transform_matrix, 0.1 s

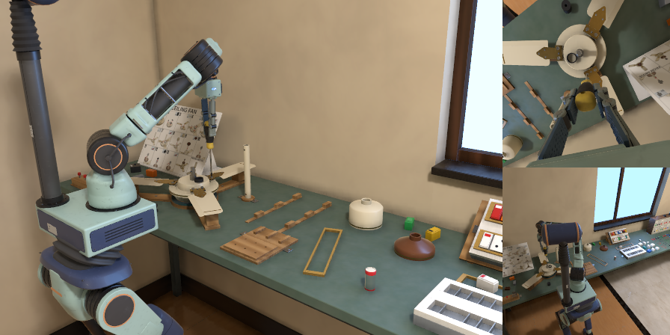R 532 139 257, -3 -1 -100, 26 96 -2, 31. Base. Camera -651 -1167 689, 69 65 -31, 67 -74 -3
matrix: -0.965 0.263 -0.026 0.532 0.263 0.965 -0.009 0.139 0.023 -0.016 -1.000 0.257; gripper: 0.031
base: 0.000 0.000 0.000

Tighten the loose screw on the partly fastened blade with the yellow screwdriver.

matrix: -0.737 0.676 -0.019 0.532 0.676 0.737 -0.001 0.139 0.013 -0.014 -1.000 0.257; gripper: 0.022
